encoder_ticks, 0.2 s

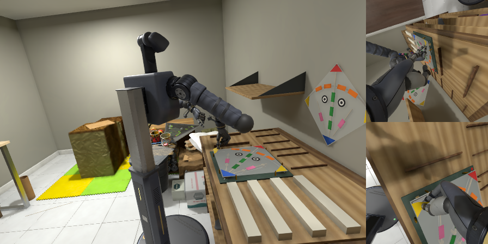R joints 25 52 -55 118 43 -89 71, 348 -224 902, -52 11 -85, 80 -27 -53, 0, tips 16 40 125, 18 50 125, 7 45 63, -10 43 55, -22 42 51. L joints 57 34 -76 89 116 -46 -151, 528 -21 1025, 55 -71 -45, 84 49 24, 0, tips 33 -78 95, 27 -143 97, 5 -41 64, -10 -37 61, -22 -37 55. Torso joints 842. Base. Camera -640 -823 1427, 71 65 -27, 65 -76 -11
2329,2637,1421,3389,2538,1035,2861,0,16,40,125,18,50,125,7,45,63,-10,43,55,-22,42,51,2693,2437,1187,3061,3366,1522,328,0,33,-78,95,27,-143,97,5,-41,64,-10,-37,61,-22,-37,55,842,0,0,2048

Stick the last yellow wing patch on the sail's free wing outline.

2327,2639,1422,3391,2534,1039,2862,0,18,48,122,19,42,122,7,45,63,-10,43,56,-21,41,51,2693,2437,1187,3062,3366,1522,328,0,33,-78,95,27,-144,96,5,-41,64,-10,-37,61,-22,-37,55,842,0,0,2048
